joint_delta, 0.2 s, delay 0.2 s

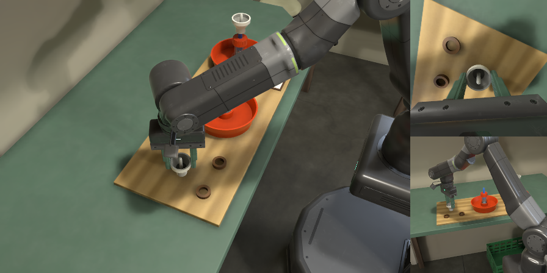R joints -43 46 68 0 66 103, 534 352 49, 0 0 -100, 87 50 0, 45. Torso joints 350. Camera 234 781 721, 32 -58 -75, -89 -46 -2

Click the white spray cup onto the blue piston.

R517444499500556482491
